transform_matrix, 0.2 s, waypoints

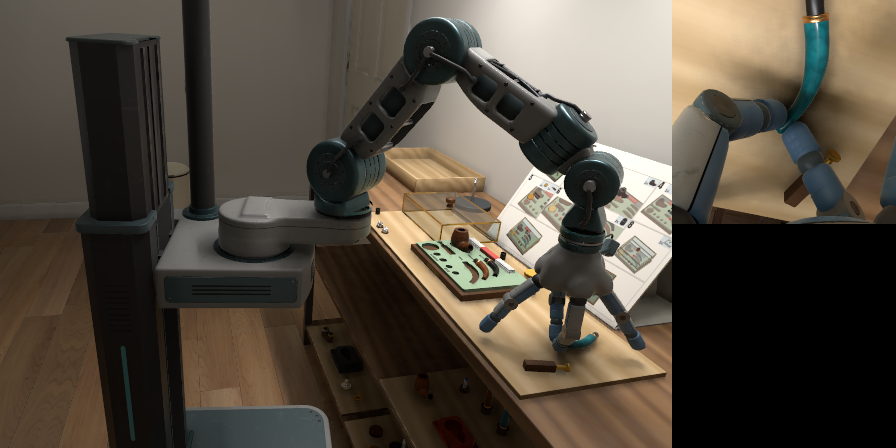R 548 -267 31, 3 -1 -100, -28 -96 0, 4, tips 0 -11 157, 114 0 146, 0 12 157, -112 0 148. Base. Camera 99 -904 474, 12 92 -37, 99 -10 6
matrix: 0.960 -0.278 0.035 0.548 -0.278 -0.961 -0.007 -0.267 0.035 -0.003 -0.999 0.031; gripper: 0.004; thumb: 0.000 -0.011 0.157; index: 0.114 0.000 0.146; middle: 0.000 0.012 0.157; ring: -0.112 0.000 0.148
base: 0.000 0.000 0.000

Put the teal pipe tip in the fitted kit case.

matrix: 0.960 -0.278 0.035 0.544 -0.278 -0.961 -0.008 -0.255 0.036 -0.002 -0.999 0.056; gripper: 0.000; thumb: 0.000 -0.007 0.156; index: 0.114 0.000 0.147; middle: 0.000 0.007 0.154; ring: -0.112 0.000 0.147
base: 0.000 0.000 0.001
